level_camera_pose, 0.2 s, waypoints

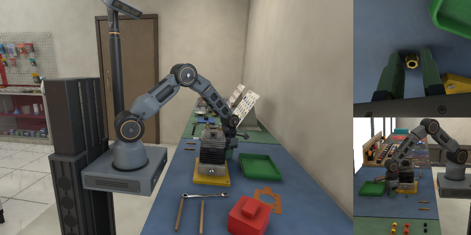R 269 437 934, 0 100 -1, 36 -1 -93, 25. Base. Camera 456, 0 25 97, 100 -1 0
R567609484500600499536499407025 B500500500

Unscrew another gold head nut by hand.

R567603484500600499533499406025
